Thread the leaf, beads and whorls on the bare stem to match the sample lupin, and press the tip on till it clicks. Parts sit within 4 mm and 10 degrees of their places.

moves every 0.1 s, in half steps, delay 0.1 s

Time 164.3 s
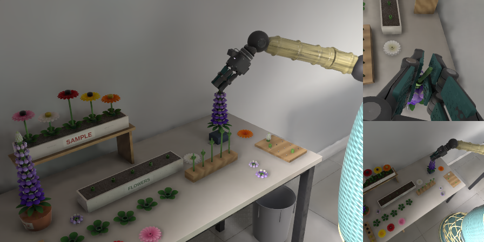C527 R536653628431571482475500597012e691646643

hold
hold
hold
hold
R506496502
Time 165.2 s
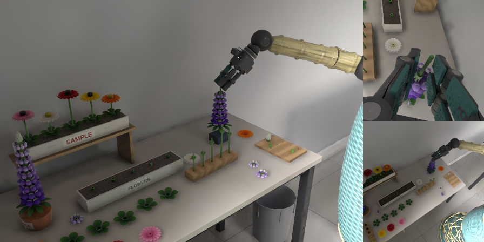C527 R543651630431571483475500597022e697645643

R565490491500496500537
R553510469500490500500
R539530447498486499500e534524497
R527548429498484499500e521534498
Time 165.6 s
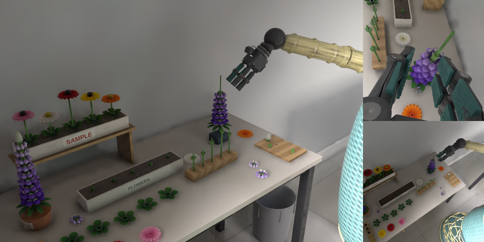C527 R554652623432570478469500595059e708647642

R521556417500482500500e514534497
R520560412500482500500e507534497
R519558413500482500500e507530497
R517560412498482499500e504532498
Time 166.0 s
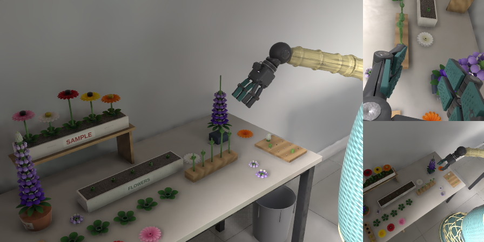C527 R559665605436570470457499590059e711654642

R517558412498482499500e499534497
R519560413500482500500e499534497
R519560413500482500500e495536497
R519560413498480499500
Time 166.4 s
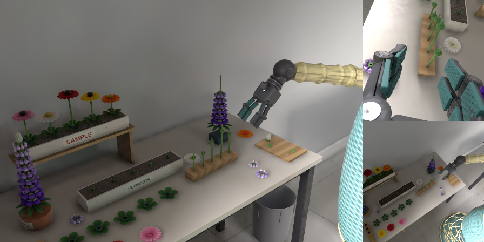C527 R563678586440571462446499584059e711661641

R518556415498480499500
R519558413500482500500
R519558416500482500500e483536496
R516558424500484500500e482540495
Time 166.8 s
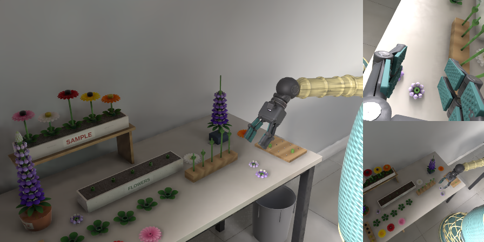C527 R567691568446571454434500576059e708668641

R513556439500488500500e483534493
R510548458500492500500e492528494
R504542476498494499500e496526495
R502528490e498518496
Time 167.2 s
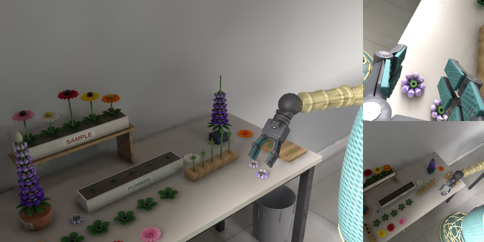C527 R570702558450570450429500571059e705675639

R499516497
R500506500
R500502500
hold
